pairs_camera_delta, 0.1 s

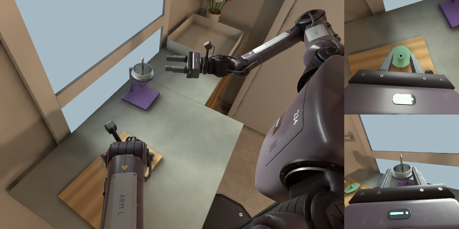R -13 -203 864, -100 -7 2, 7 -77 64, 54. L -187 125 721, -44 11 89, 80 -40 45, 45. Base. Camera 757, 12 -63 -77

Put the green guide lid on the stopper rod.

R: position x=+0 y=+0 z=+0 rotation rx=-0.1 ry=-0.1 rz=+0.0 | L: position x=-1 y=+2 z=+4 | base forward=+0 left=+0 turn_left=+0.0
